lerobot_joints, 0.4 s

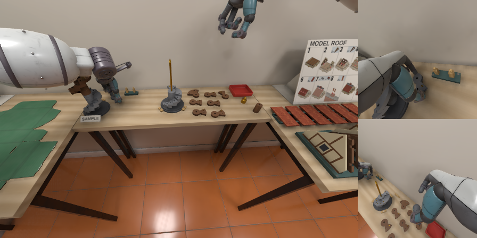R joints 142 58 -86 97 -79 67 -152, 788 -224 305, -10 28 -96, 94 34 0, 27, tips 24 25 133, 25 91 135, 9 54 93. L joints 143 48 -119 102 59 -77 104, 832 312 20, 1 1 -100, -73 -69 -1, 42, tips 22 -14 153, 22 -98 155, 9 -54 83. Torso joints 286. Base. Camera 255 -5 434, 68 -4 -73, -6 -100 0
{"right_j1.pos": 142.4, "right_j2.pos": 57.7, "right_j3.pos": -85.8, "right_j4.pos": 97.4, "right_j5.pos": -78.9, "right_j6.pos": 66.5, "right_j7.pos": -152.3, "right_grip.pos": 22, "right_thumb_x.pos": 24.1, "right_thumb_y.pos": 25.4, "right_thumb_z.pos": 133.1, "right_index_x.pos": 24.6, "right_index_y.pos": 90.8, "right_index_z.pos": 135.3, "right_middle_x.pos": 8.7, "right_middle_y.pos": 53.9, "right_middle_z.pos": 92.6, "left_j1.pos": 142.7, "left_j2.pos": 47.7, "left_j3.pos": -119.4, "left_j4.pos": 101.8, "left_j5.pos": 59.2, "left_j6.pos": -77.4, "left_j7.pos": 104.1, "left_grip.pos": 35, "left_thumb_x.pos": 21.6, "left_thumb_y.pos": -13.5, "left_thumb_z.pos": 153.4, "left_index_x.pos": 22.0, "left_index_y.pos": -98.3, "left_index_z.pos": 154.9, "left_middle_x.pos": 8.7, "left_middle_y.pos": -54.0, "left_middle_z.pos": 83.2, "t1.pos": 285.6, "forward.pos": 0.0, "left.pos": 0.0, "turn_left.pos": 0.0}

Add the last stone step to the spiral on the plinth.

{"right_j1.pos": 142.9, "right_j2.pos": 57.7, "right_j3.pos": -85.6, "right_j4.pos": 97.3, "right_j5.pos": -78.8, "right_j6.pos": 66.9, "right_j7.pos": -152.3, "right_grip.pos": 23, "right_thumb_x.pos": 24.3, "right_thumb_y.pos": 24.9, "right_thumb_z.pos": 133.2, "right_index_x.pos": 24.3, "right_index_y.pos": 91.4, "right_index_z.pos": 135.2, "right_middle_x.pos": 8.8, "right_middle_y.pos": 53.9, "right_middle_z.pos": 92.4, "left_j1.pos": 145.5, "left_j2.pos": 48.0, "left_j3.pos": -120.1, "left_j4.pos": 104.0, "left_j5.pos": 59.9, "left_j6.pos": -76.8, "left_j7.pos": 102.7, "left_grip.pos": 23, "left_thumb_x.pos": 21.7, "left_thumb_y.pos": -19.4, "left_thumb_z.pos": 153.2, "left_index_x.pos": 22.6, "left_index_y.pos": -93.1, "left_index_z.pos": 154.7, "left_middle_x.pos": 8.7, "left_middle_y.pos": -54.4, "left_middle_z.pos": 82.3, "t1.pos": 281.5, "forward.pos": 0.0, "left.pos": 0.0, "turn_left.pos": 0.0}
